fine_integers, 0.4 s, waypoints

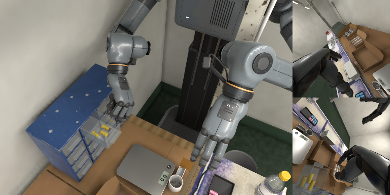R 609 -115 388, 51 -26 -82, 42 91 -3, 15, tips 16 24 124, 25 68 125, 6 44 74, -13 40 67. L 603 179 478, 0 0 -100, -100 0 0, 96, tips 17 13 122, 29 -106 123, 6 -107 125, -18 -107 121. Camera 921 181 986, -55 -31 -77, -49 87 0
60855,-11509,38760,5359,24902,-2069,1516,1631,2435,12389,2542,6801,12490,560,4402,7439,-1310,4019,6677,60267,17887,47845,22214,-22209,-1,9600,1683,1261,12197,2906,-10595,12350,560,-10687,12460,-1799,-10704,12098

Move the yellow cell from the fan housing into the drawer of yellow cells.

done
